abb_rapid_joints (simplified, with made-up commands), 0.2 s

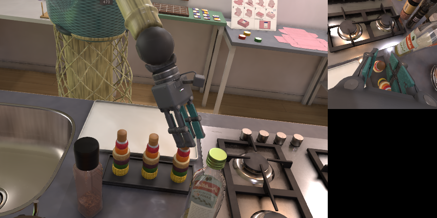R joints 120 -3 6 65 19 -23 144, 1066 -76 162, 52 24 -82, 43 -90 1, 34. Torso joints 719. Base. Camera 1476 -419 592, -70 44 -56, 46 88 11
MoveAbsJ [120.3,-3.1,6.3,65.3,19.2,-23.3,143.5], v10, fine, tool0;
g_MoveTo 33.6;
Set_torso [719.2];
Set_base [0.0,0.0,0.0];

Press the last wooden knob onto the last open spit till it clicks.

MoveAbsJ [121.1,-2.9,6.4,65.7,19.4,-23.9,143.5], v50, fine, tool0;
g_MoveTo 38.6;
Set_base [-0.1,0.0,0.0];
